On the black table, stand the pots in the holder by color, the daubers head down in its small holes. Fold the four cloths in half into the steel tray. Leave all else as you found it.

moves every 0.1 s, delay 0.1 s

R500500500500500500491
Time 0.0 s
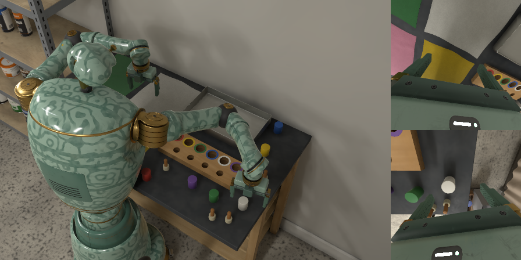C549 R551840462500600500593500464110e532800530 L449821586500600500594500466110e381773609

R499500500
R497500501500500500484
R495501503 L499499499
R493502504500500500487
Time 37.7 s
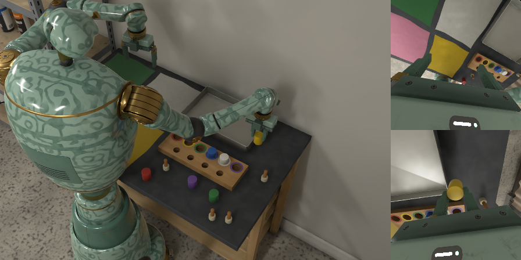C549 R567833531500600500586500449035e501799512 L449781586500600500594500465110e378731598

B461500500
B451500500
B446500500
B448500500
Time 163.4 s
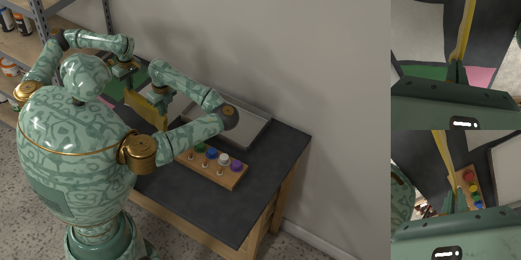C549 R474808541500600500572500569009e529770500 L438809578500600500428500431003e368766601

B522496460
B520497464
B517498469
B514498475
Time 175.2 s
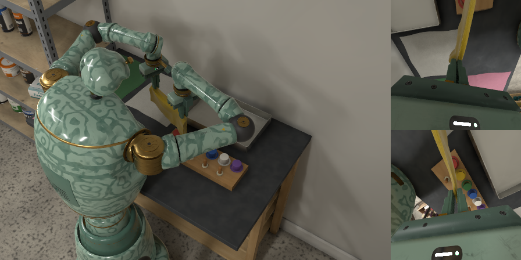C549 R492808538500600500582500557009e541770488 L463809580500600500418500443003e400766615

R514500505502498497500 L511499503502498498500
R518500506503498497500 L515499503503498497500
R523499507503497496500 L519499504504497496500
R527500509504496495500 L522499505505497495500
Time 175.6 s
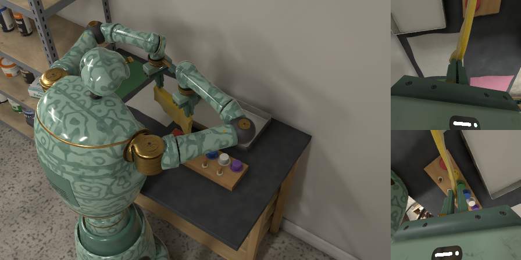C549 R499808541504600503580495559009e542771486 L468809582503600503420505440003e403766614

R531500511505496495500 L525499506505496494500
R533500512506496494500e502515491 L527499507505496494500
R534499513506495493500e501517493 L528499507505495493500
R535499513505495493500 L529499507506495493500
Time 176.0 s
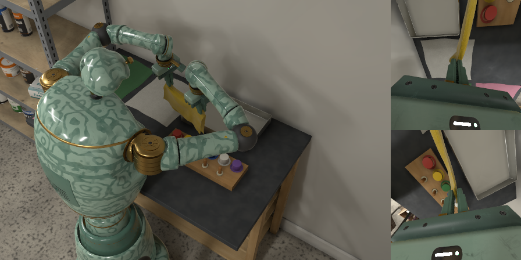C549 R512809545511599511576485563009e543775482 L479809585510599510424514437003e409766612

R535499513505495494500 L529499507506495493500
R535499513506495494500 L529500507506495493500
R535499514506495493500 L529500508505495493500
R534499515506495493500 L529500509505496493500e516509491
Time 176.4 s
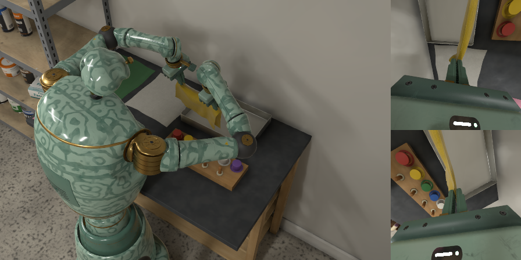C549 R527808551518597519569474567006e543781479 L491809588518596519431526433003e416768608

R533500517506496494500e495523502 L528500510506496494500e516509490
R532500518506496495500e493524505 L527500512506496494500
R530501520506496495500 L527500514506496495500
R529501522506496495500 L526500515506496495500
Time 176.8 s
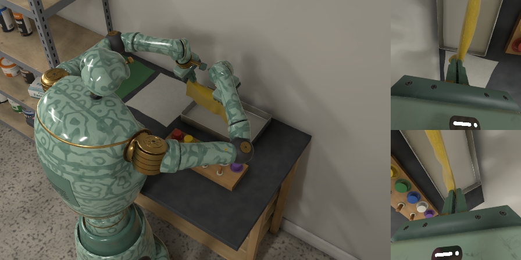C549 R541808557524593527563464569006e541790480 L503809592524593527437536431003e423771604

R529501523506496495500 L525501516505496495500
R529501523506496495500 L525501516505496495500
R528500523506496495500 L526501516506496495500
R528500523506496495500 L526501516506496495500
